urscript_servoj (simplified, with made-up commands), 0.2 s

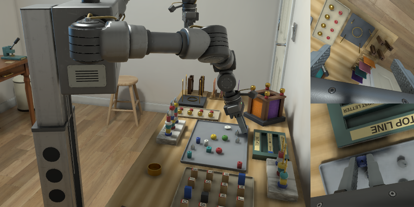R joints 88 -11 -120 63 -66 -13 10, 621 -15 34, 37 -16 -91, -38 -92 0, 17. L joints -32 136 40 116 -70 32 149, 448 380 333, 0 0 -100, 0 100 0, 110. Torso joints 746. Camera 200 -1146 592, 6 93 -36, 100 -6 0
right: servoj([1.5290, -0.1904, -2.0954, 1.0998, -1.1588, -0.2235, 0.1694])
right: rq_move(215)
left: servoj([-0.5615, 2.3651, 0.6901, 2.0210, -1.2186, 0.5574, 2.6046])
left: rq_move(0)
set_torso([0.746])

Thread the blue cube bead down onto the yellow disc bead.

right: servoj([1.5988, -0.1104, -2.0542, 1.2207, -1.1992, -0.2212, 0.1896])
right: rq_move(228)
left: servoj([-0.5623, 2.3675, 0.6917, 2.0214, -1.2181, 0.5580, 2.6075])
